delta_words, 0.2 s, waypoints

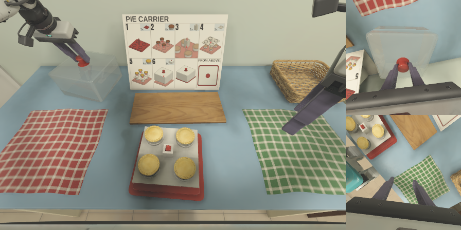R 276 259 195, 0 100 0, 71 0 71, 67. L -386 340 568, 4 91 40, -100 0 9, 37. Base. Head 0 52. Camera 1296, 0 79 62, 100 0 0

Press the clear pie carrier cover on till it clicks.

R right 0 L left 1 up 10 near 2 tipaway 0 close 37 B500500500 E499500
